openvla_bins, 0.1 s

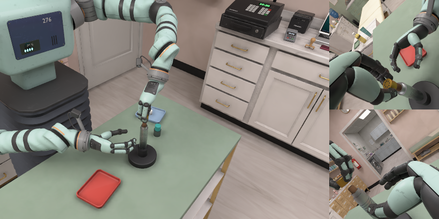R -112 84 761, 80 -24 55, 58 52 -62, 39, tips 13 14 104, 18 66 105, 4 66 105. L -58 21 755, -10 79 60, 28 -56 78, 13, tips 13 -25 104, 20 -50 105, 6 -50 105. Base. Camera 664, 10 -79 -61

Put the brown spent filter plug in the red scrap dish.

128 126 126 118 119 129 100 128 124 129 128 130 129 128 128 128 135 122 135 128 125 126 0 128 128 128 128 128 128 128 128 128 128 128 128
